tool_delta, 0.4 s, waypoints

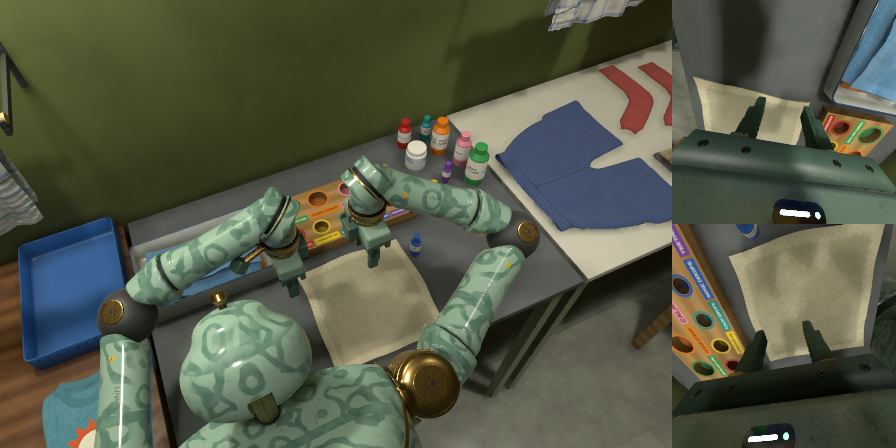R 29 848 572, 0 100 -1, 39 -1 -92, 51. L -127 849 508, 0 100 1, -39 -1 92, 50. Base. Camera 967, -3 80 60, 100 4 0

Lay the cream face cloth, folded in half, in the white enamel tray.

R565558568500500500500 L434441567500500500500 B500500500
